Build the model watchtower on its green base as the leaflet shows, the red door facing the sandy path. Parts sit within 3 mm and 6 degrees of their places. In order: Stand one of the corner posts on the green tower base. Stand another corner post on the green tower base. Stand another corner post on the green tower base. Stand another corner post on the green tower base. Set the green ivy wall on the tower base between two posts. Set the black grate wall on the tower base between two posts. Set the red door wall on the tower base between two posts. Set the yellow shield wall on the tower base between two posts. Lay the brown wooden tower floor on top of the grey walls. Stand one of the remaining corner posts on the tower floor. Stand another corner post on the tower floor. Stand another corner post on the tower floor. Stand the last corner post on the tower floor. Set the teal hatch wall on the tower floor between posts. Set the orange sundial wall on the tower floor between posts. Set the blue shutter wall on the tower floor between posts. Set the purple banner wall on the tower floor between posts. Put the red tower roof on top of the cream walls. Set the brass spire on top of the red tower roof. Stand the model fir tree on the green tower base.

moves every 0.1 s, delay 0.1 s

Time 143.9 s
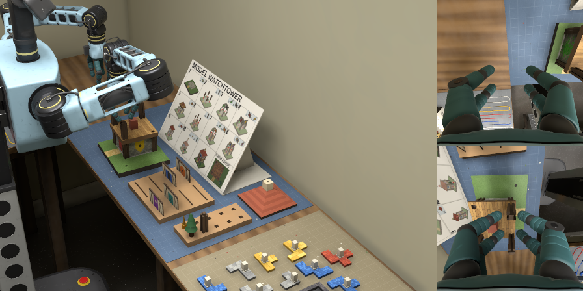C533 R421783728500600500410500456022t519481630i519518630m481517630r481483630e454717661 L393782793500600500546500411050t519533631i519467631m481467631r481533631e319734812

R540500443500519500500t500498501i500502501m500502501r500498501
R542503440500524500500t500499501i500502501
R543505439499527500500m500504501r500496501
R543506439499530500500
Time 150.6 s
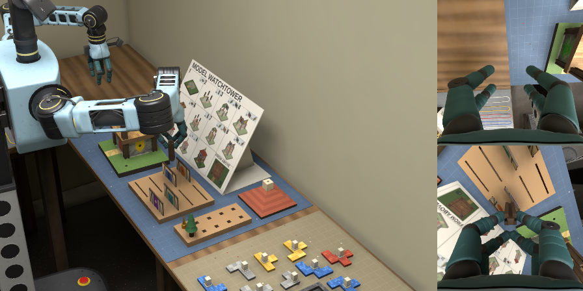C533 R460790701500600499400500499011t519487630i519514630m481505627r481495627e458721627 L393781793500600500546500411050t519533631i519467631m481467631r481533631e319734812

R468490568501471501500
R468491568501474501500
R468492567501478500500
R470495561501485500500
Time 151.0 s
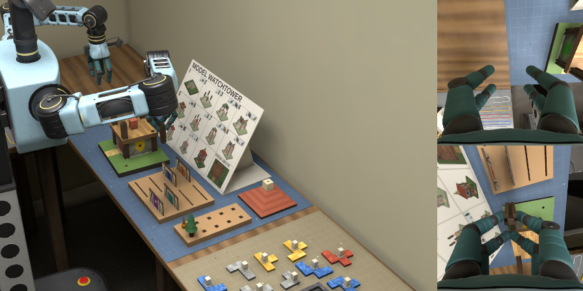C533 R451787722500600498405499468011t519487630i519514630m481505627r481495627e458720647 L393781793500600500546500411050t519533631i519467631m481467631r481533631e319734812

R474498554
R481504539
R488507525502499500500
R494508513
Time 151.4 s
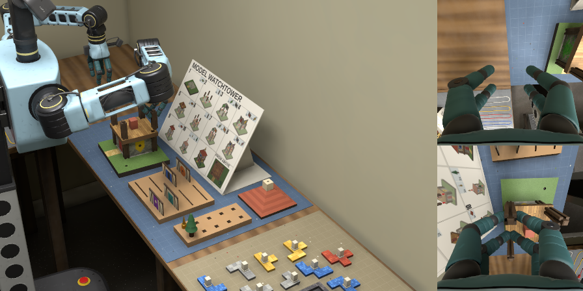C533 R442786739500600498410499455011t519487630i519514630m481505627r481495627e454721665 L393782793500600500546500411050t519533631i519467631m481467631r481533631e319734812

hold
hold
R499501500
hold
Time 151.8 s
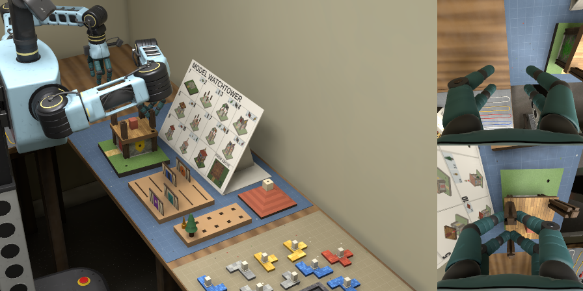C533 R441788743500600499411499455011t519487630i519514630m481505627r481495627e453722668 L393781793500600500546500411050t519533631i519467631m481467631r481533631e319734812

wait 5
R500499498
R500499497
hold
hold
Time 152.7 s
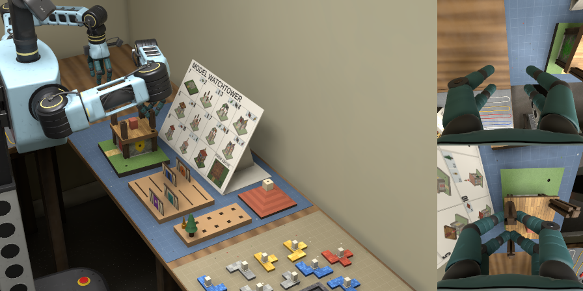C533 R441788743500600500411500455011t519487630i519514630m481505627r481495627e453722668 L393781793500600500546500411050t519533631i519467631m481467631r481533631e319734812

hold
hold
R500503499499499501500
R500505499
R500508498499499502500
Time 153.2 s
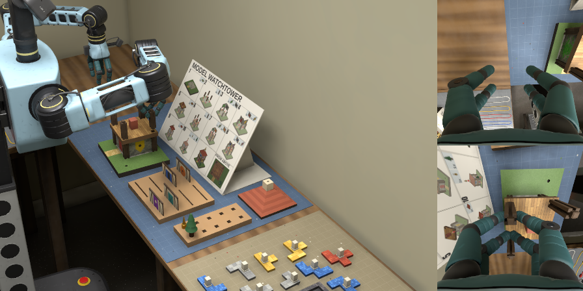C533 R441788743499600499411499455011t519487630i519514630m481505627r481495627e453722668 L393781793500600500546500411050t519533631i519467631m481467631r481533631e319734812

R500508498
R500508498
R500508499
hold
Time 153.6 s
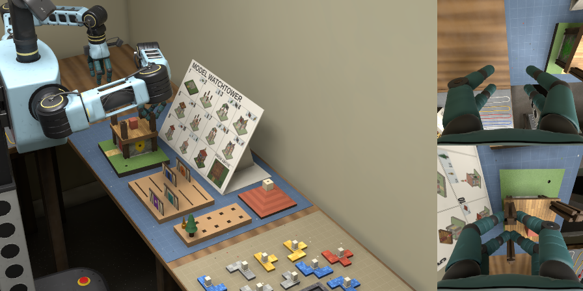C533 R441791742498600499411497454011t519487630i519514630m481505627r481495627e453724668 L393781793500600500546500411050t519533631i519467631m481467631r481533631e319734812

hold
R499501498
hold
hold
hold
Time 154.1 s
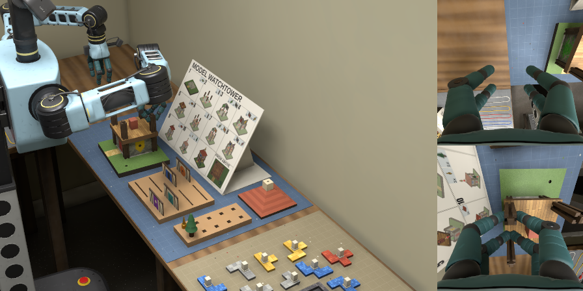C533 R441792742498600499411497454011t519487630i519514630m481505627r481495627e453725668 L393781793500600500546500411050t519533631i519467631m481467631r481533631e319734812

R500499499t500508497i500486494m500492496r500508496
Rt500500501i500501500m500501500r500501500
Rt500498500i500502500m500502500r500498500
R499499499t500496500i500504500m500504500r500496500
Rr500496500
Rt500497500
Rm500507502r500493502
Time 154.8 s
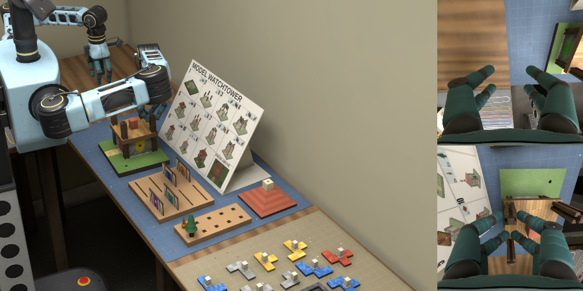C533 R441792743498600499411497454019t519483630i519518631m481509628r481491627e453725668 L393782793500600500546500411050t519533631i519467631m481467631r481533631e319734812

Rt500498500i500501500m500508502r500492502
R500497498m500508503r500492503
R500487498i500501500m500506502r500494502
R500475497
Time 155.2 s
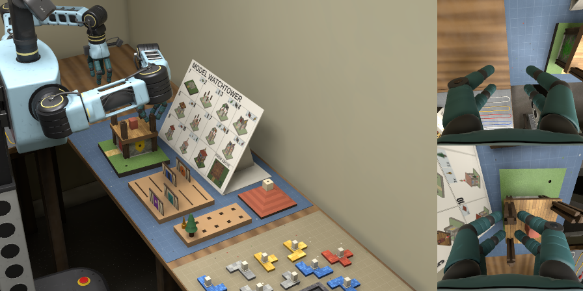C533 R441792743498600499411497454023t519480630i519519631m481516630r481484630e453725668 L393781793500600500546500411050t519533631i519467631m481467631r481533631e319734812

R501471494t500499501
R502473487t500503501i500496501m500497501r500503501
R507481470t500502500i500499500m500499500r500501500
R512490452500499499500t500508497i500488496m500488496r500512496
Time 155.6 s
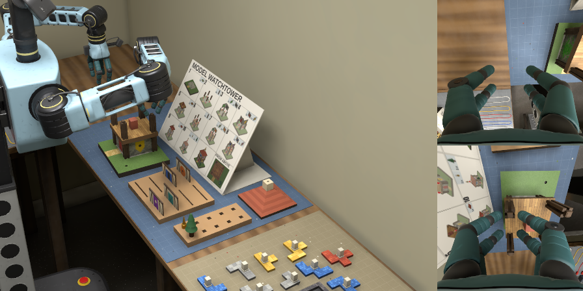C533 R441785741498600499411498454023t519480631i519519631m481519631r481481631e453721666 L393782793500600500546500411050t519533631i519467631m481467631r481533631e319734812

R516498437t500501500i500499500m500499500r500502500
R517505428500498499500t500507498i500489496m500489496r500511496e512498432
R518509424500498500500t500512495i500482492m500482492r500518492e507500428
R518513424500497500500t500499501i500503502m500504502r500496502
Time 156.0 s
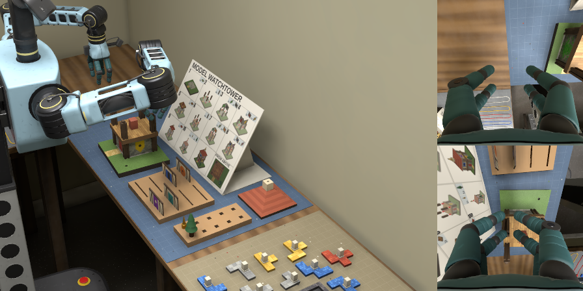C533 R446783726499600499411499454011t519485630i519513629m481513629r481488630e457719651 L393781793500600500546500411050t519533631i519467631m481467631r481533631e319734812

R518515424t500494503
R517518424499497500500
R518519424499497500500
R517522424499497499500
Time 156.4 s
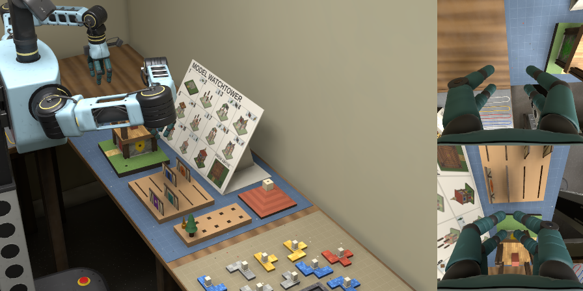C533 R452787704499600500413500451012t519485631i519514631m481514631r481486631e458721628 L393782793500600500546500411050t519533631i519467631m481467631r481533631e319734812

R517525425
R517528427500498499500i500501500
R515531433
R513533442
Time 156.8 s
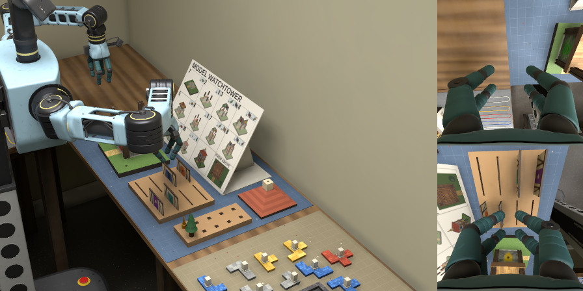C533 R458794682500600500414500449015t519484631i519516631m481516631r481484631e451727606 L393781793500600500546500411050t519533631i519467631m481467631r481533631e319734812

R509533457499499500500
R506530473e488509485
R502522486e496503496
R501513494
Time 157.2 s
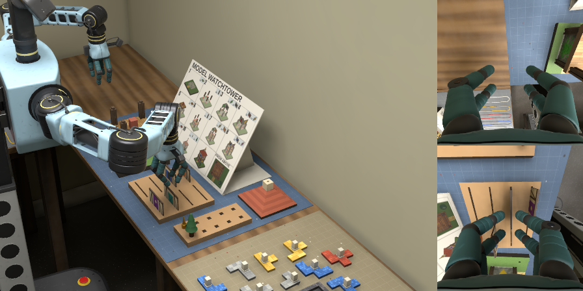C533 R462803667500600500415500448016t519484631i519516631m481516631r481484631e443732595 L393781792500600500546500411050t519533631i519467631m481467631r481533631e319734812

R500506497
hold
hold
hold
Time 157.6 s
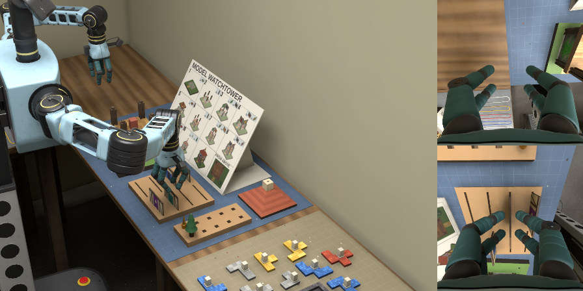C533 R462807666500600500415500448016t519484631i519516631m481516631r481484631e443732594 L393781792500600500546500411050t519533631i519467631m481467631r481533631e319734812

hold
hold
R499500500
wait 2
R499508500
R499517500
R499524500
R499526500t500505500i500494500m500494500r500506500
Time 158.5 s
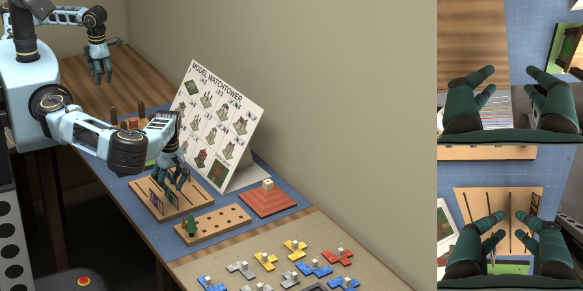C533 R462809666500600500415500448016t519484631i519516631m481516631r481484631e443732595 L393781792500600500546500411050t519533631i519467631m481467631r481533631e319734812

R499520500
R499513500t500505500i500494500m500494500r500506500
Rt500505500i500494500m500494500r500506500
Rt500505500i500494500m500494500r500506500
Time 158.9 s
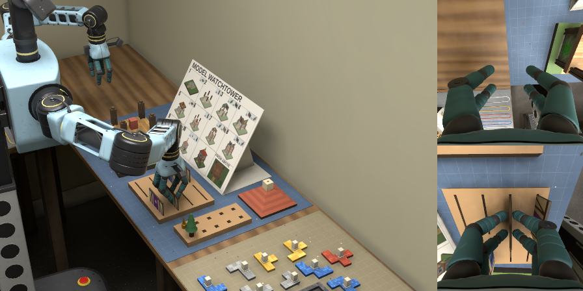C533 R462816666500600500415500448006t519489631i519511631m481511631r481489631e445734596 L393781792500600500546500411050t519533631i519467631m481467631r481533631e319734812

Rt500506500i500494500m500494500r500506500
Rt500512494i500482490m500482490r500518490
Rt500523485i500466475m500466475r500534475
Rt500530476i500457459m500457459r500543459
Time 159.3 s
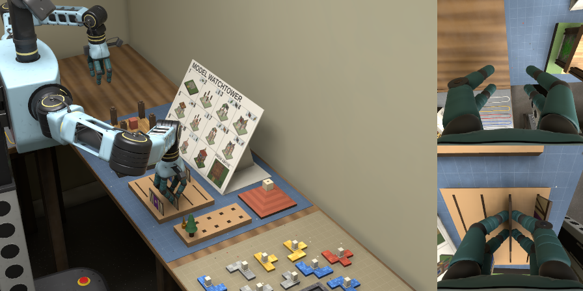C533 R462816666500600500415500448000t519493632i519508632m481508632r481493632e445734596 L393781792500600500546500411050t519533631i519467631m481467631r481533631e319734812

R500498499t500529478i500458461m500458461r500542461
R500491499r500541462
R499481501t500528480i500459462
R496469506500498500500
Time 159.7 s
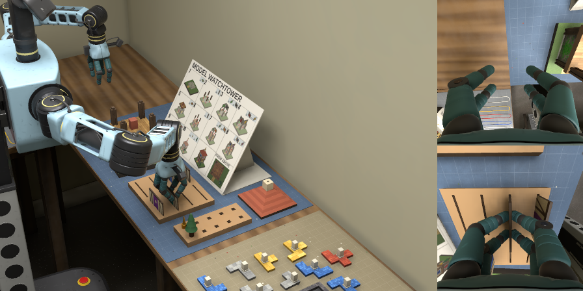C533 R462816666500600500415500448000t519494630i519507631m481507631r481494631e445734596 L393781792500600500546500411050t519533631i519467631m481467631r481533631e319734812

R493459514500495500500
R487453527500488500500
R481450540500482500500e519478528
R476452550500475500500
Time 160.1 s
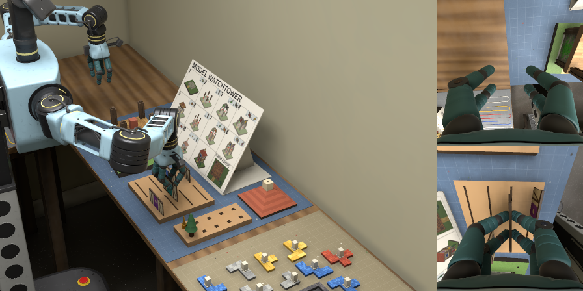C533 R461805669500600500417500444000t519494630i519506631m481507631r481494631e445732597 L393781792500600500546500411050t519533631i519467631m481467631r481533631e319734812

R473455556500470500500
R471459560500465500500
R470463562500463501500
R470466563500461501500
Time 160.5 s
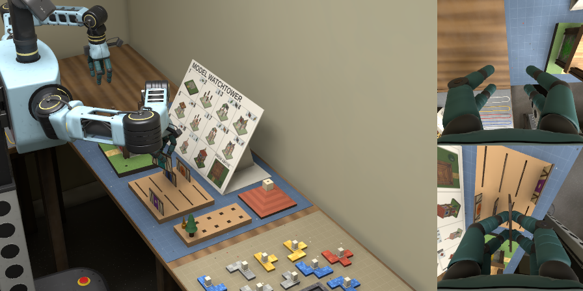C533 R453791685501600500436500423000t519494630i519506631m481507631r481494631e452724610 L393781793500600500546500411050t519533631i519467631m481467631r481533631e319734812

R469468564501460501500
R469471565501459501500
R468473566501459501500e505486570
R468475567501459500500e499487572
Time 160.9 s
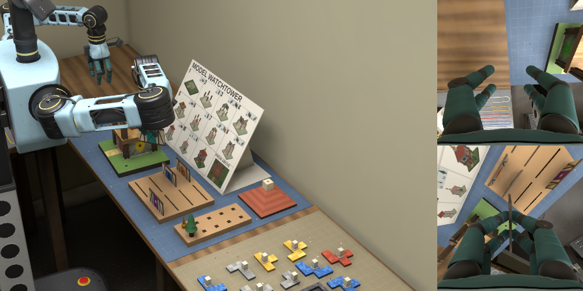C533 R444781704500600499472499404000t519494630i519506631m481507631r481494631e458719629 L393781793500600500546500411050t519533631i519467631m481467631r481533631e319734812

R468476568501460500500e493489574
R467478568501462500500e488493573
R467480569501465501500e482495573
R467484569501469501500
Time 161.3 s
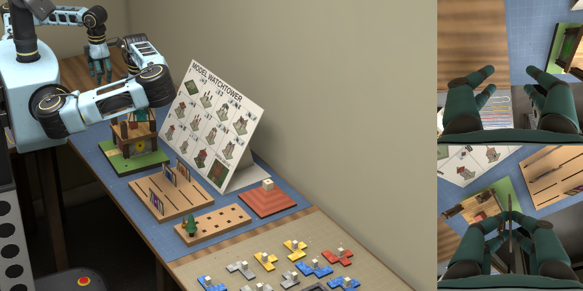C533 R435774724501600499513499401000t519494630i519506631m481507631r481494631e456715652 L393782793500600500546500411050t519533631i519467631m481467631r481533631e319734812

R467489568501473500500
R470495561502481500500
R475502552
R483509536
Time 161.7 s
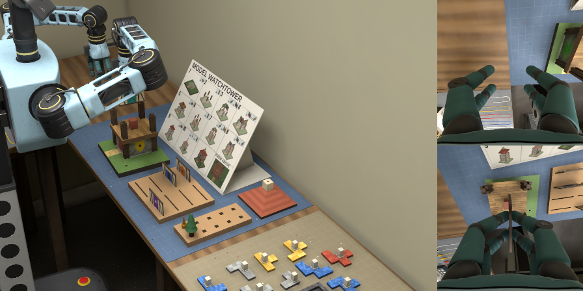C533 R425770745500600498542498409000t519494630i519506631m481507631r481494631e448714673 L393782793500600500546500411050t519533631i519467631m481467631r481533631e319734812

R490513522
R495512511
R498509504
hold
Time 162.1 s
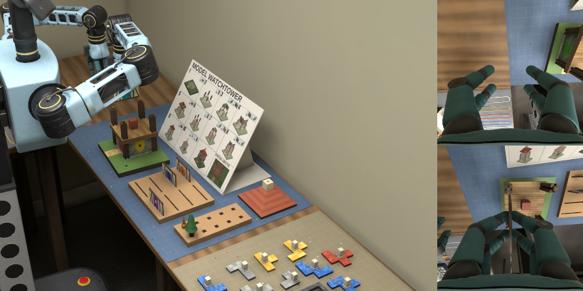C533 R420773754500600499546499411000t519494630i519506631m481507631r481494631e443717681 L393781793500600500546500411050t519533631i519467631m481467631r481533631e320734812

hold
R499500499t500527481r500541461
hold
hold
hold
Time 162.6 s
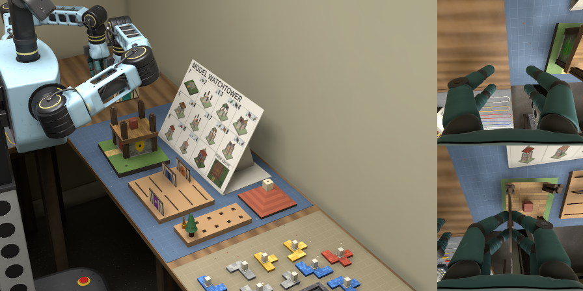C533 R420774755500600500545500411000t519493630i519506631m481507631r481494631e443717682 L393781793500600500546500411050t519533631i519467631m481467631r481533631e319734812

hold
hold
R500499498
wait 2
R499503498499500499500
R499506498497501499500
R499509498
R499510498
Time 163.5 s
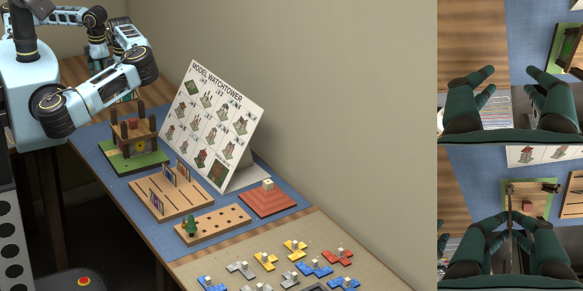C533 R420775755501600499545498411000t519493630i519506631m481507631r481494631e443717682 L393781793500600500546500411050t519533631i519467631m481467631r481533631e319734812

R499511498
R500511498
R500511498
R500510499
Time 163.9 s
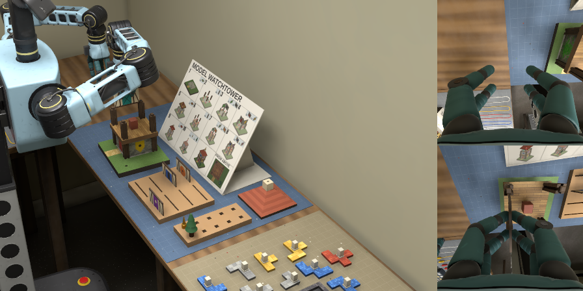C533 R420778755501600497545497411000t519493630i519506631m481507631r481494631e442719683 L393781793500600500546500411050t519533631i519467631m481467631r481533631e319734812

R499507499
hold
hold
hold
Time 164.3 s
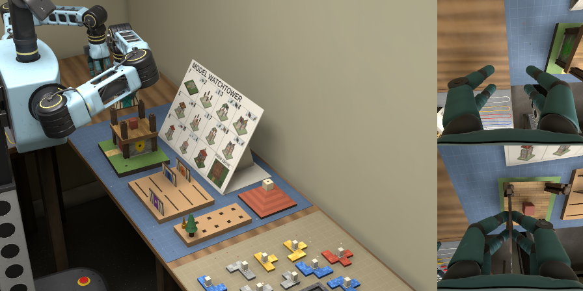C533 R420781755501600497545497411000t519493630i519506631m481507631r481494631e443720683 L393782793500600500546500411050t519533631i519467631m481467631r481533631e319734812

hold
R500510498t500527482m500458460
R500521499
R500530498
R499532499
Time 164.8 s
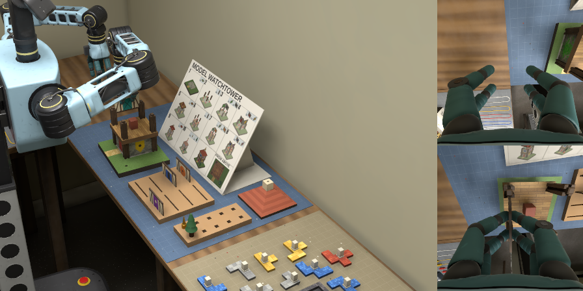C533 R420784755501600497545497411000t519493630i519506631m481507631r481494631e443721683 L393781793500600500546500411050t519533631i519467631m481467631r481533631e319734812

R499527498
R499520499
R499512498
hold
